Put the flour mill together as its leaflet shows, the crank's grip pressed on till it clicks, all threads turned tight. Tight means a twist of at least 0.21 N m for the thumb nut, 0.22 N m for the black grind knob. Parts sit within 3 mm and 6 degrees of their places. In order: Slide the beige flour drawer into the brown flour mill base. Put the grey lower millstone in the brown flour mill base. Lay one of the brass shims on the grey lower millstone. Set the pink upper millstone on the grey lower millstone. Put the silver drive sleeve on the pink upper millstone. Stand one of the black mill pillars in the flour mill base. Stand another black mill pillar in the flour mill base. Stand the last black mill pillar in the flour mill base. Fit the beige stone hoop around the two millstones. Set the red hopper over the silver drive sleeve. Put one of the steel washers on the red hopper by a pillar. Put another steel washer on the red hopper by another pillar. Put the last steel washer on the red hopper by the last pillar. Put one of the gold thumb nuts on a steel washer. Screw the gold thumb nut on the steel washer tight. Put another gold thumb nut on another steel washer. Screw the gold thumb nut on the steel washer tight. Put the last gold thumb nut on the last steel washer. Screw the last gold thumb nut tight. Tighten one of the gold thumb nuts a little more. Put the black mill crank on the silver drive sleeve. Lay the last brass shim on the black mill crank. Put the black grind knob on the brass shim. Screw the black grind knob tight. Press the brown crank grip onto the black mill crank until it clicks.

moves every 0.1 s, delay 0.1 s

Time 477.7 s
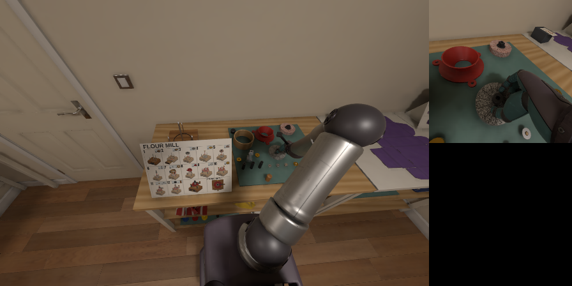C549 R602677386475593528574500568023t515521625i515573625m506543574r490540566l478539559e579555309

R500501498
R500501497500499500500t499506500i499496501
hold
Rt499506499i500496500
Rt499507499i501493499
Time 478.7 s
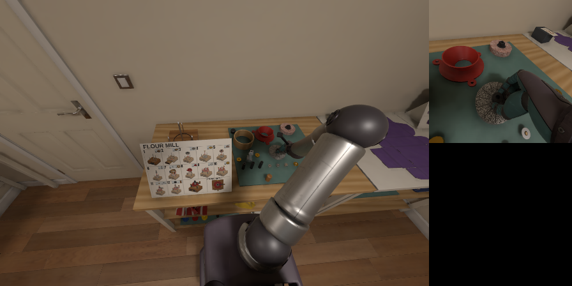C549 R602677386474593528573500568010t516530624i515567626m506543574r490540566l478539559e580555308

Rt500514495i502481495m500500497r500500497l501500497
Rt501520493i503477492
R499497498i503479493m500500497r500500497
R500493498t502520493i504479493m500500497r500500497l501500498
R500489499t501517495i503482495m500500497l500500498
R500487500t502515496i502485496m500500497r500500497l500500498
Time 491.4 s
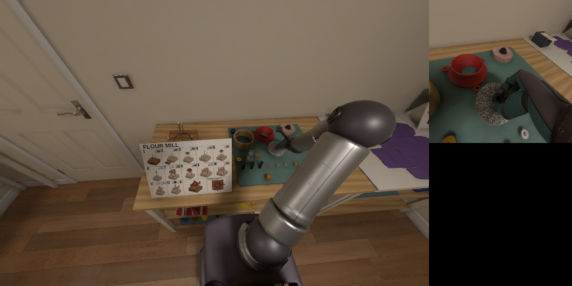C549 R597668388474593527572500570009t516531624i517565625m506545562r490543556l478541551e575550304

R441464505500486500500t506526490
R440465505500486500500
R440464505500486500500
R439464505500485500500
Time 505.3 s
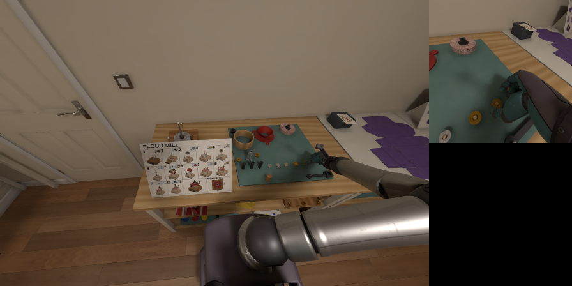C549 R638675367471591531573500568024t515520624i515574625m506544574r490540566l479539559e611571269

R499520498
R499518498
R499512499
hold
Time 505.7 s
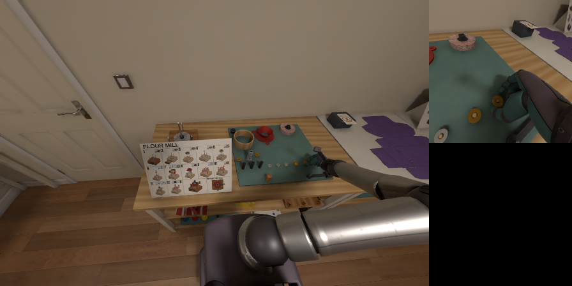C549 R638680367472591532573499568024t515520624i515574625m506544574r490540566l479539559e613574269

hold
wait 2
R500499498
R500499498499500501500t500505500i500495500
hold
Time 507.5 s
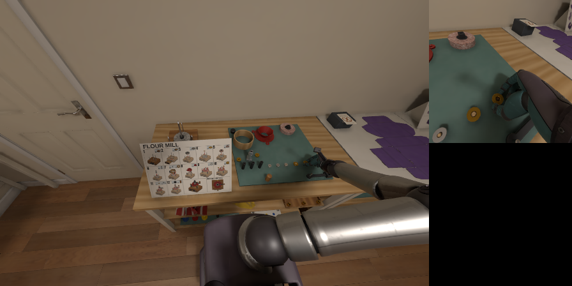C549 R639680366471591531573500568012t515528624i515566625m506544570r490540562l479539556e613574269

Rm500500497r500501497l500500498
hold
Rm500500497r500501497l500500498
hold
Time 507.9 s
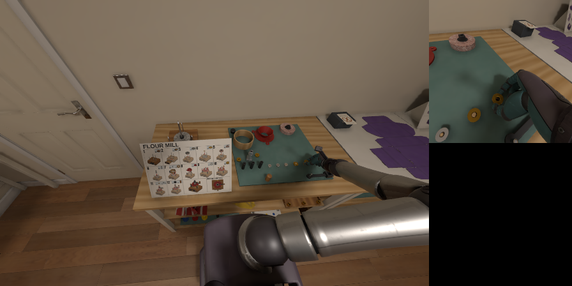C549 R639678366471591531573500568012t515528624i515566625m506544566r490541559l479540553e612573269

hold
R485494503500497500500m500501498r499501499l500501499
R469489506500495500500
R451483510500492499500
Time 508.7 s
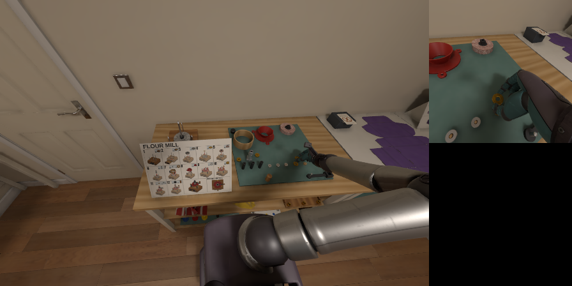C549 R621673370469591528566500575012t515528624i515566625m506545563r490542556l478541551e607565272

R430479513500489500500
R430479512500489500500
R430479513500489501500
R430479513500489501500
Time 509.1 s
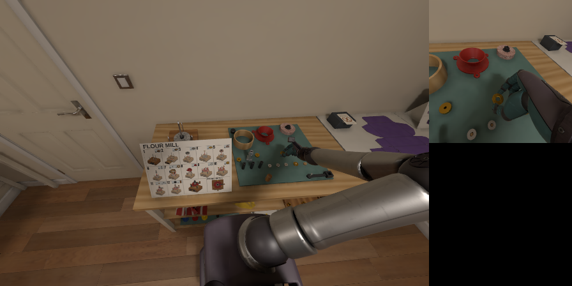C549 R598666374466591524556500583012t515528624i515566625m506545563r490542556l478541551e598556277

R430480513500488500500
R430480513500488500500
R431480512500489500500
R431479513500489500500
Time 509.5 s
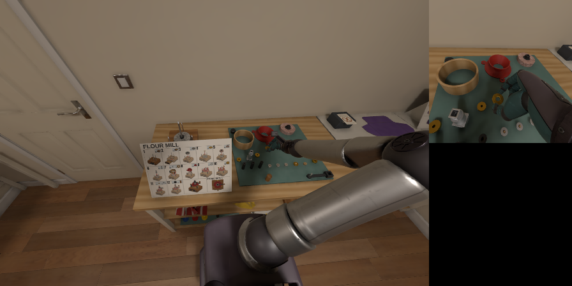C549 R576660378463591519545500589012t515528624i515566625m506545563r490542556l478541551e588549283

R431479512500489500500
R430479513500489500500
R431479513500489500500
R431479513500489501500
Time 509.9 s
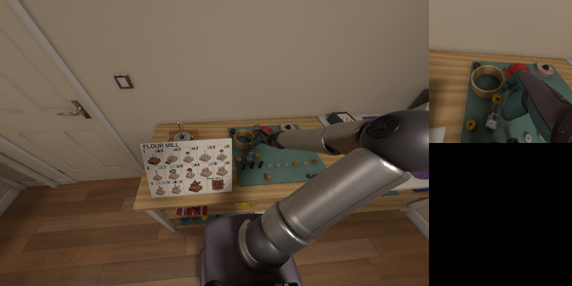C549 R553653382461591514534500594012t515528624i515566625m506545563r490542556l478541551e577543288

R431479513500489501500
R431479512501489501500
R431479512501488500500
R431479513501489500500
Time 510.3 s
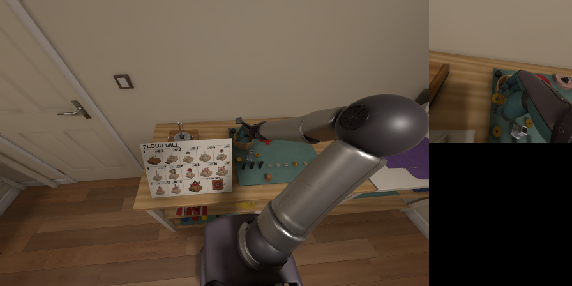C549 R531647386459591509522501598012t515528624i515566625m506545563r490542556l478541551e566540293

R430479513500489500500
R431479513500489500500
R431479512500489500500
R432479512500489500500
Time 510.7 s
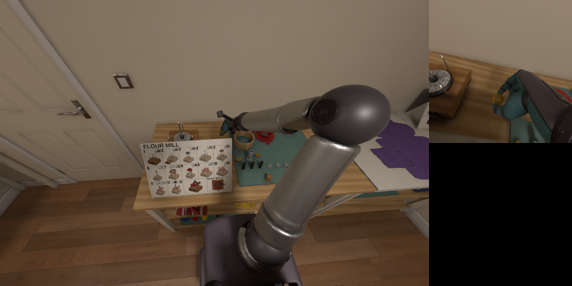C549 R508640391458591504510500600012t515528624i515566625m506545563r490542556l478541551e555538297

R431479512500489500500
R431479513500489501500e477508520
R431479513501489501500e478510522
R432479513501489500500e478512524
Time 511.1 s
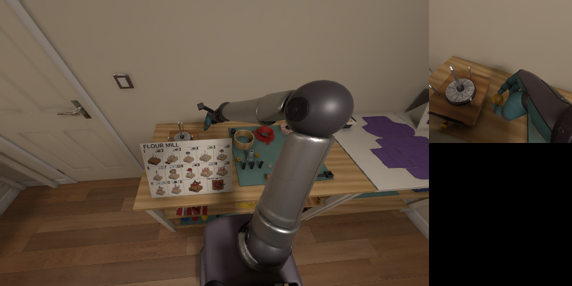C549 R486634395458591498497501600012t515528624i515566625m506545563r490542556l478541551e546539302

R432479512501489500500e476513525
R434481512500489500500e475515526
R438484511500490500500e475517525
R453496508500493501500
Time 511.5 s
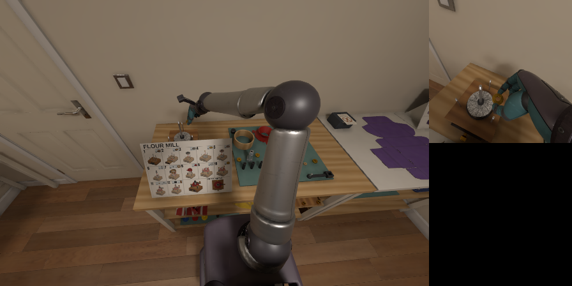C549 R464627399459591493485500599012t515528624i515566625m506545563r490542556l478541551e538543310

R470507505500495501500
R487510502
hold
R500501499501500500500
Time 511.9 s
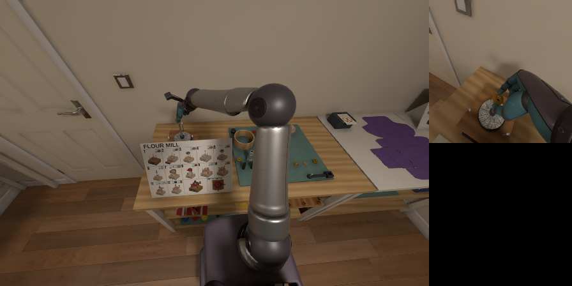C550 R445627402459591490477501597012t515528624i515566625m506545563r490542556l478541551e528547317

hold
hold
R501499499
R502500500
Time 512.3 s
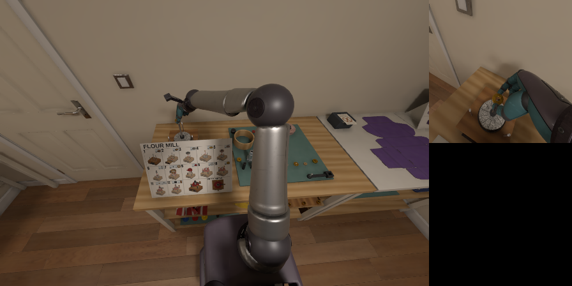C549 R451628401460591491478500597012t515528624i515566625m506545563r490542556l478541551e533548316

R503501501500500501500
R504503502
R504504501
R503505500
R502505499
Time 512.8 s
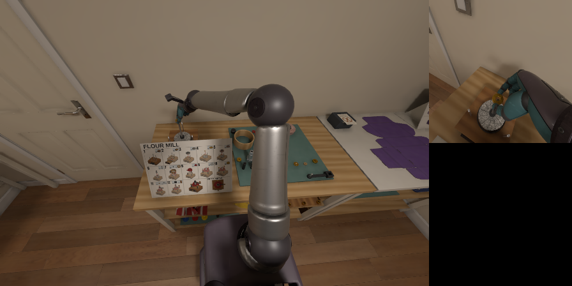C549 R451629402459591491478500597012t515528624i515566625m506545563r490542556l478541551e533549317

R501506499
R501506499
R501506499
R501505499
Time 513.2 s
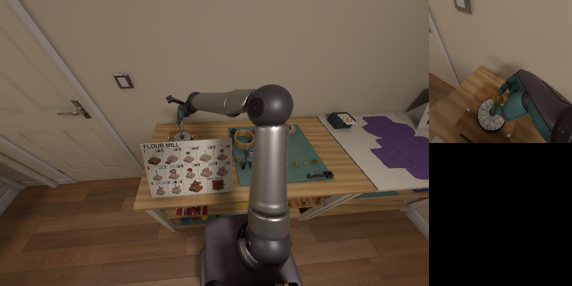C549 R451632402459591491478500597012t515528624i515566625m506545563r490542556l478541551e533549318

R501506499
R501506499t499507499i501491498r500501499l500501500
R501505499
hold
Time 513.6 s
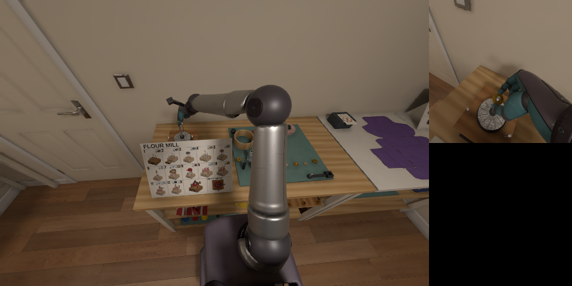C549 R451634402459591491478500597012t515528624i515566625m506545563r490542556l478541551e533550319

hold
Rt501509498
hold
hold
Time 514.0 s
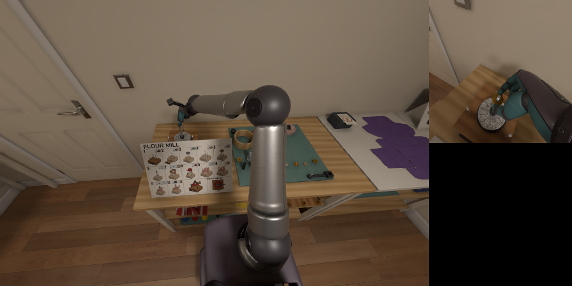C549 R451635402459591491478500597013t514527625i515565625m506545563r490543556l478542551e533550319

hold
hold
R503499498
R504499498
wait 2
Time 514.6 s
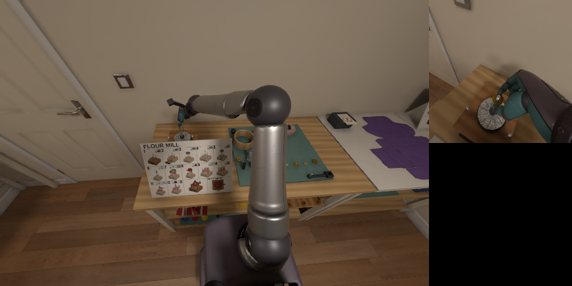C549 R452635402459591491478500597013t514528625i515565625m506545563r490543556l478542551e533550319

hold
R501511499
R501523499
R501536499
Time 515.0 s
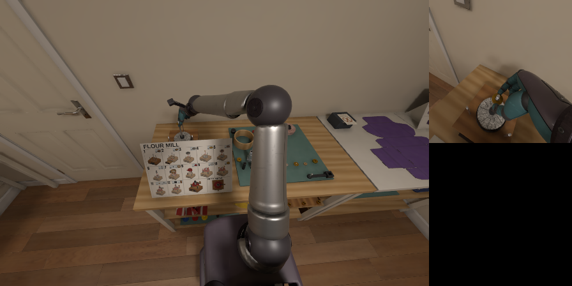C549 R452635402459591491478500597012t515528624i515565625m506545563r490543556l478542551e533550319

R501541499
R501543499
R501542499
R501536499
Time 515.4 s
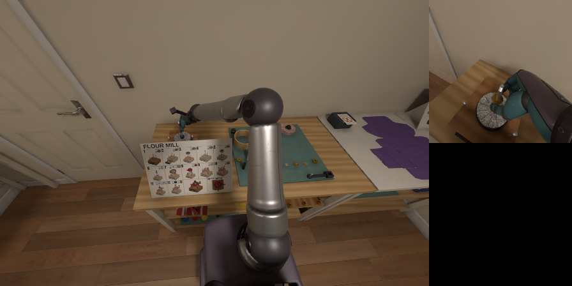C549 R452649402459591490478500597012t515528624i515565625m506545563r490543556l478542551e530556325

R501528499
R501519499
R501513499
R501507499
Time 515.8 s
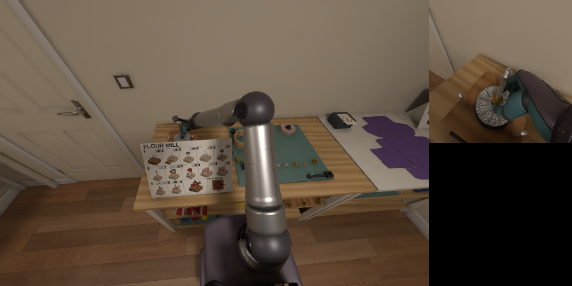C549 R452658402459591490478500597012t515528624i515565625m506545563r490543556l478542551e529559327

hold
hold
hold
Rt500506498i501494498
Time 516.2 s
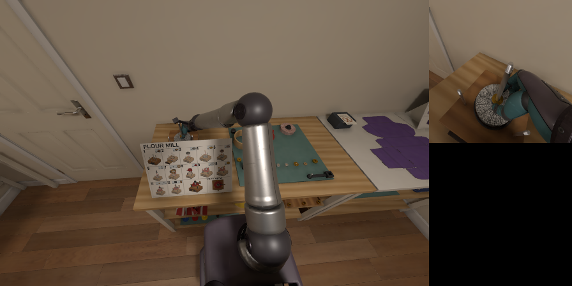C549 R452660402459591491478500597012t515528624i515565625m506545563r490543556l478542551e528560328

R501499499t500502500i500498500
Rt500499500i500501500
Rt500497500i500503500
Rt500495500i500505500
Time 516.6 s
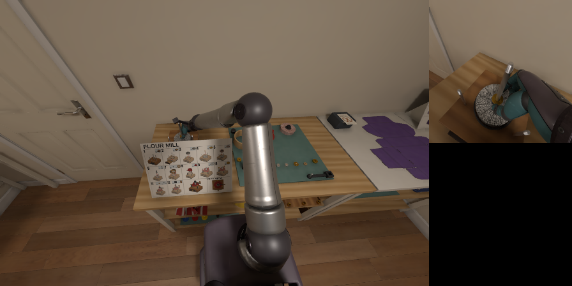C549 R452660402459591491478500597014t514527625i515567626m506545563r490543556l478542551e528560328

Rt500494500i500506500m500499505r500498504l501498502
Rt500496500i500504500m500499506r500499504l500499503
Rt500499500i500501500m500500506r500498507l501498506
R501497499t501500500m500500506l500500504
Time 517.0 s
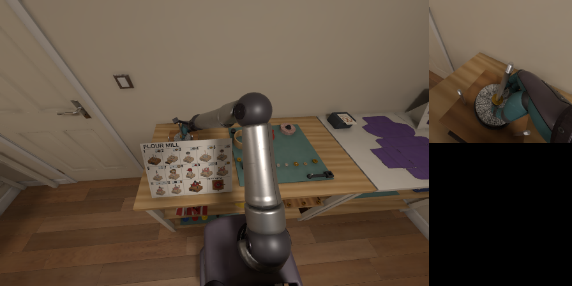C549 R452660402459591491478500597022t514521625i515572626m506544568r490541559l478540553e528560328

R502486500m500500505r500500504
R505475501500501500500m500499504r500500502l500500502
R519471509500505500500m500500502r500500502
R534476516500509500500
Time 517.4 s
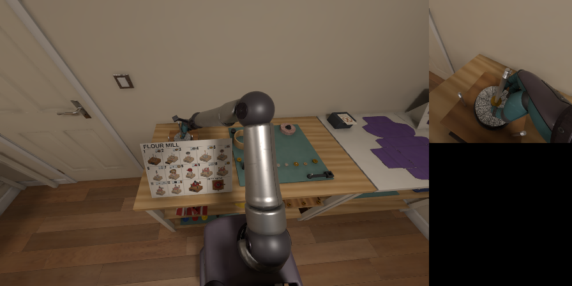C549 R453655403459591491479500598021t515521625i515572626m506543573r490541564l478540558e529557326

R549487524500513500500m500500501r500500502l501500501
R559497529500516499500
R563503532500517499500
R565505532500518499500l500499501
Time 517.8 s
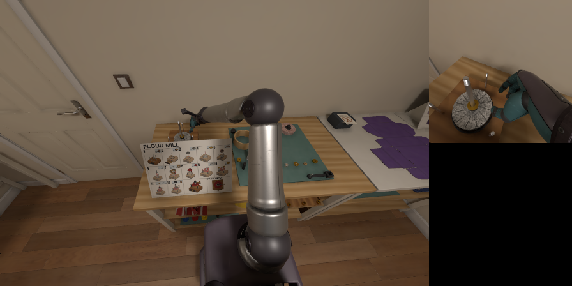C549 R470652412458591498495500600021t515521625i515572626m506543574r490541566l479540559e533555324

R566505531500518500500
R566505529500518500500
R568505527501518499500
R568506524501518499500
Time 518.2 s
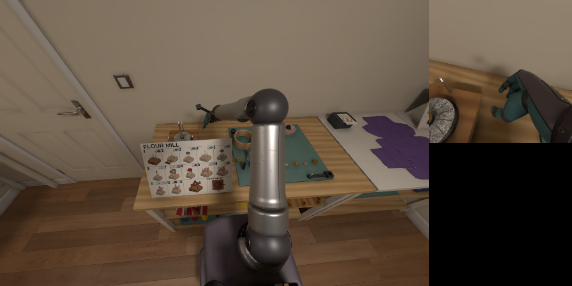C549 R491654422459591506515500599021t515521625i515572626m506543574r490541566l478539560e536556325

R569506521500518499500
R570506518500519499500
R571506515500519499500
R571506512500519499500
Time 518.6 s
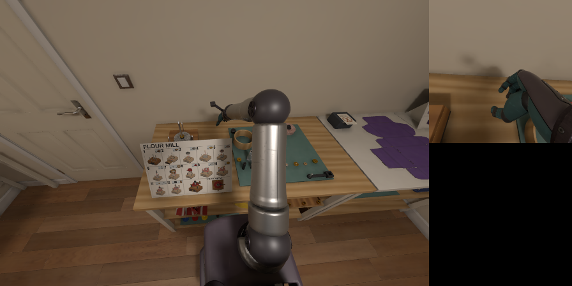C549 R513657429462591514535500594021t515521625i515572626m506543574r490541566l478539560e537557326

R572506508500519500500
R573506506500518500500
R573506504500518499500
R573506503500518499500
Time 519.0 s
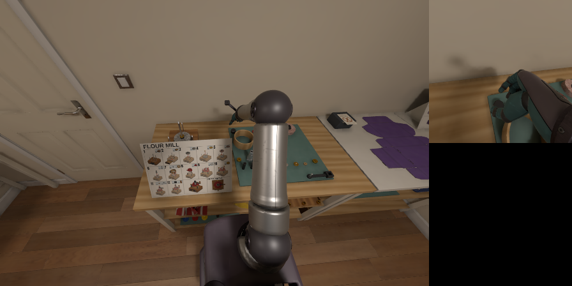C549 R537659433466591521553500584021t515521625i515572626m506543574r490541566l478539560e540558327

R572507503499519499500
R572506503499519499500e510511509
R572506503500519499500e511513511
R572506503500518499500e512515512
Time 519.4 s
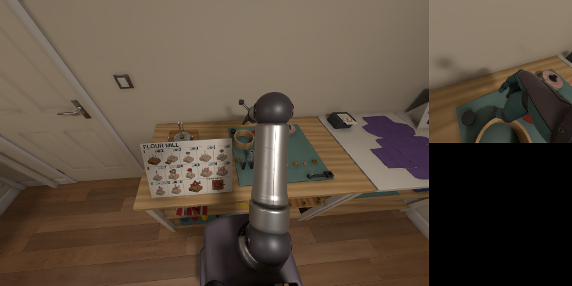C549 R557661434471592526568501573021t515521625i515572626m506543574r490541566l478539560e541560329

R572506503500518500500
R572506503500518500500
R572506503500519499500
R572506503500519499500
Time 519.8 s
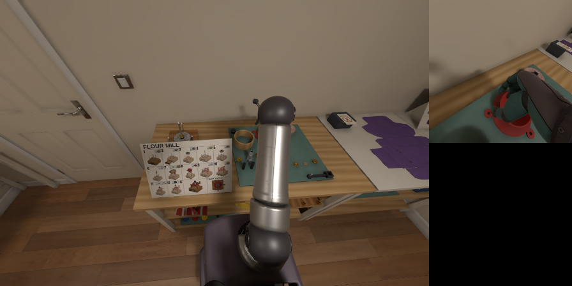C549 R581663436477592531581501558021t515521625i515572626m506543574r490541566l478539560e546565332

R571506503500519499500
R572506503500518499500
R571506503499518500500
R571506503499518499500
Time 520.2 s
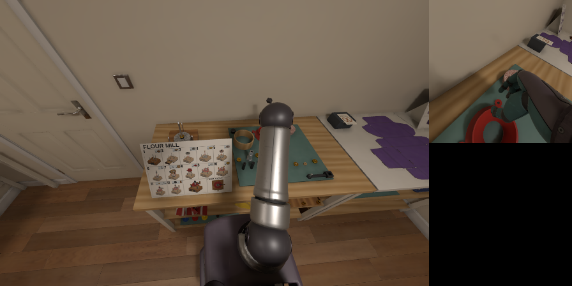C549 R604665437484592535592500540021t515521625i515572626m506543574r490541566l478539560e550574337

R568506504500518499500
R564506503500517499500
R553505502500514499500
R540503501500511500500
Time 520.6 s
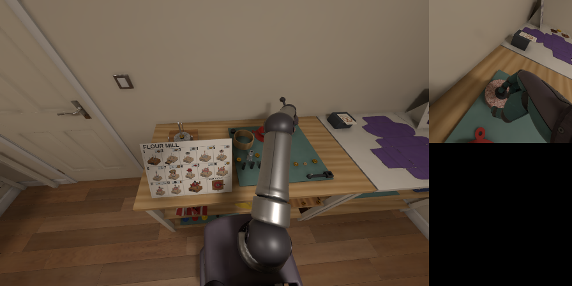C549 R627668439492593537598500521021t515521625i515572626m506543574r490541566l478539560e558587342

R523501500
hold
R503499499
hold
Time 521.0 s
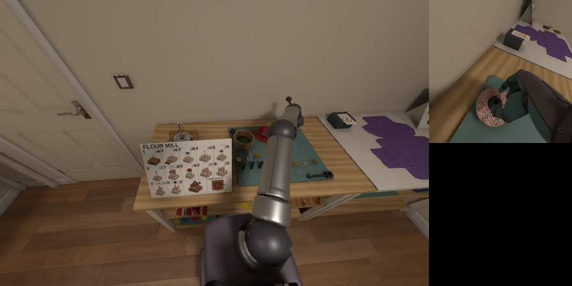C549 R635669439494593537599500514021t515521625i515572626m506543574r490541566l478539560e564595343

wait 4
R498499499
hold
hold
hold
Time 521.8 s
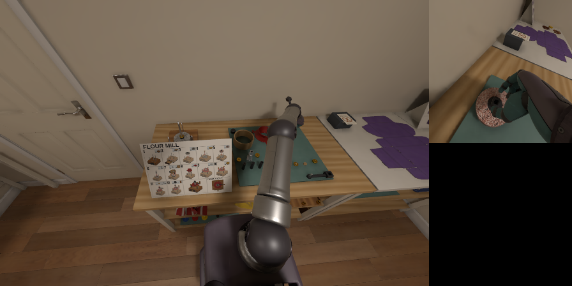C549 R635669439495593537599500514021t515521625i515572626m506543574r490541566l478539560e564595343

hold
R500507499500501499500
R500515499
R500521499
R499519499
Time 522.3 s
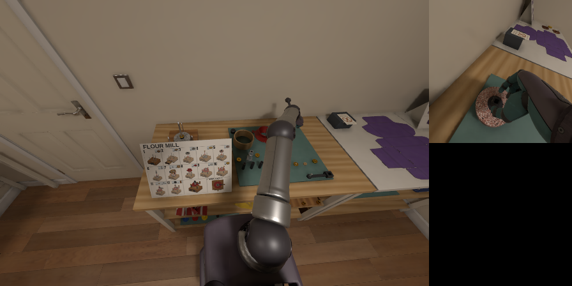C549 R635671439496593537599500513021t515521625i515572626m506543574r490541566l478539560e563596343

R499513499
hold
hold
Rt500506500i500494500
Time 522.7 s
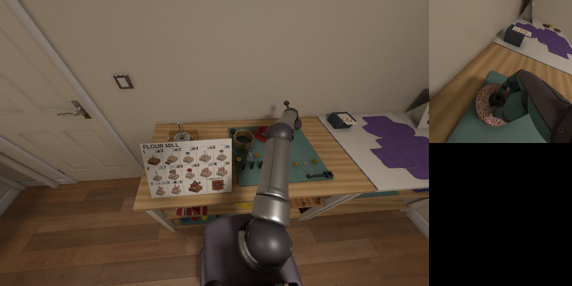C549 R635676439496593537599499513021t515521625i515572626m506543574r490541566l478539560e563600344

hold
Ri500494500
Rt500505500i500494500
Rt500505500i501494500
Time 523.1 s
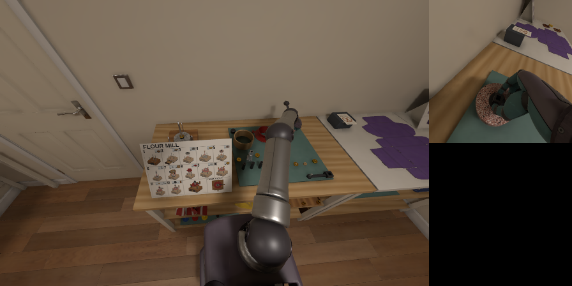C549 R635676439496593537599499513013t515527625i515566626m506543574r490541566l478539560e563600344

Ri501494500
Rt500501499i500497499
Rt501514496i502484495m500500499r500500498l501501499
Rt503528489i505472487m500500497r500500497l501500497
Rt504537483i507464481
Rm500500497r500500497l501500497
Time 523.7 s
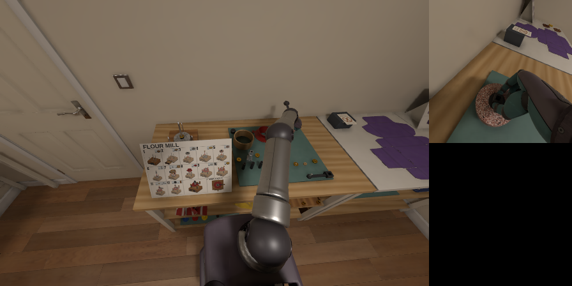C549 R635676439496593537599499513007t515530624i515561625m507543572r490540564l479539558e563600344

Rm500500497r500500497l501500497
R500498499m500500497
Ri507465481m500500497r500500497l500500498
Rm500500497l500500498
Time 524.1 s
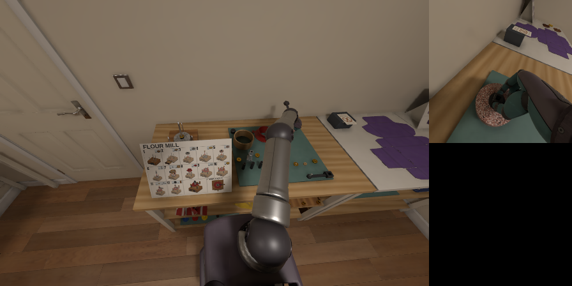C549 R635676439496593537599499513006t515531624i516561625m507544569r490540561l479539555e563600344

hold
Rt505536483m500500497r500501497l500501498
R500494499
R499487499m500500497
R499484499
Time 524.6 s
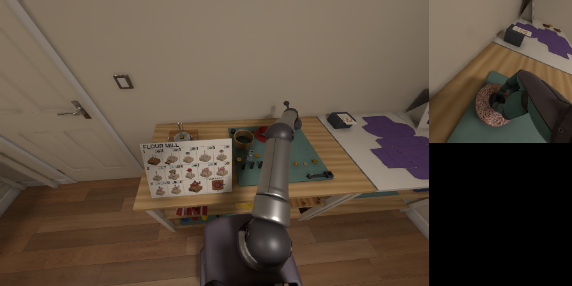C549 R635676439496593537599500513006t515531624i515561625m507544565r490541557l479540552e564600344

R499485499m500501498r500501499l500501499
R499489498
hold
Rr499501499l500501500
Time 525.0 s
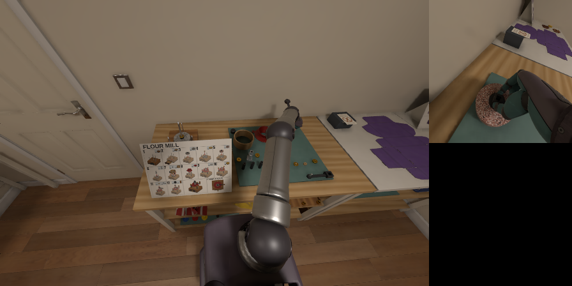C549 R635673439496593537599500513007t515531624i515561625m507545563r490542557l478541551e563598343

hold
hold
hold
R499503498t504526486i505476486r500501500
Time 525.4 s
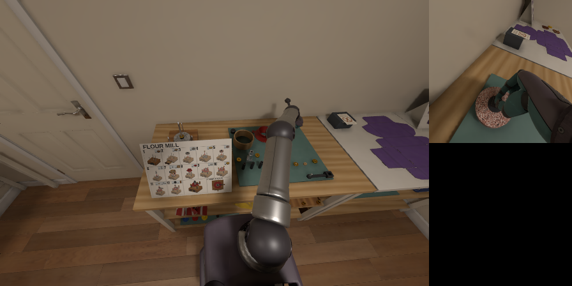C549 R635671440496593537599499513000t515541621i517549621m507545563r490542556l478542551e563597343

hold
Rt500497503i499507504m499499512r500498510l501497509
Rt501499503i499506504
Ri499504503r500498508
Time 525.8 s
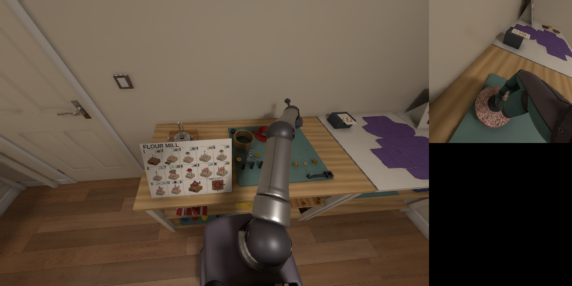C549 R635672440496593537599499513000t514541622i517550623m507544565r490542558l478541553e563597344

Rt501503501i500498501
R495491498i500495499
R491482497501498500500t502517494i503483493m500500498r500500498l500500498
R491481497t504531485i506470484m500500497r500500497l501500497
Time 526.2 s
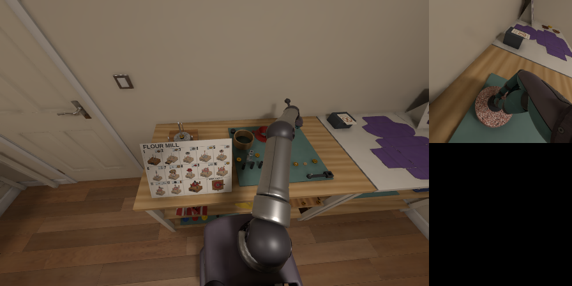C549 R635672439496593537599499513000t515541625i516553626m506544574r490540566l479539560e563597344

Rt503527487i505475487
Rt502517493i502484493m501500497r500500497l501501497
Rt502507497i501494497m501500497r500500497
Rt501501499i500499500m500500497l501500498
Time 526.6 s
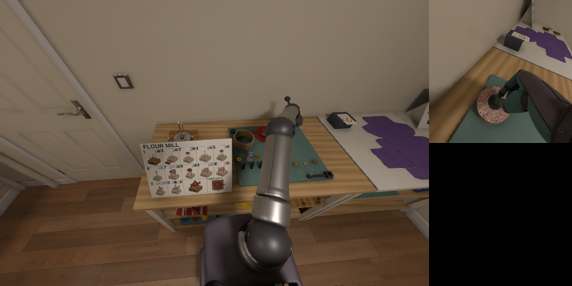C549 R632667439495592538599499515000t514543624i517551625m506544571r490540563l479539557e561592343

Rt501499499i501500500l500500499
Rt500492500i499508501m500500501r500500501l501500501
Rt501483501i499517501m500500505r500500502l500500502
Rt500481500i498519500m500500506
